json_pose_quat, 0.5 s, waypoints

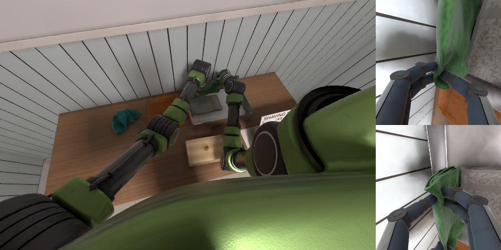R 629 -393 166, 54 -5 -84, -83 8 -55, 4, tips 0 -10 142, 12 11 145, -12 12 145. L 642 -244 165, 65 -6 -76, -76 3 -65, 0, tips 0 8 142, 12 -9 145, -12 -9 144. Base. Camera 93 -22 835, 41 -13 -90, -31 -95 0
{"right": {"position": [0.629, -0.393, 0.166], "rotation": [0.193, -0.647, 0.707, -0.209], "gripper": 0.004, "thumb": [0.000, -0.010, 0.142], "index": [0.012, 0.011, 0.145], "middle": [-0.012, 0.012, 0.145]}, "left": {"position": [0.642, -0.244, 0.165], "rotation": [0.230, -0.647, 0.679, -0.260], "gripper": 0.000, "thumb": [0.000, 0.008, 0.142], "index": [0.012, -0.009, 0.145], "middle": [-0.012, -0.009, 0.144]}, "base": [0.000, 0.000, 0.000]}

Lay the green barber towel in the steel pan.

{"right": {"position": [0.560, -0.387, 0.094], "rotation": [0.167, -0.655, 0.715, -0.180], "gripper": 0.000, "thumb": [0.000, 0.004, 0.136], "index": [0.012, -0.001, 0.140], "middle": [-0.012, -0.002, 0.140]}, "left": {"position": [0.573, -0.238, 0.094], "rotation": [0.231, -0.634, 0.694, -0.252], "thumb": [0.000, -0.005, 0.136], "index": [0.012, 0.002, 0.140], "middle": [-0.012, 0.002, 0.140]}}
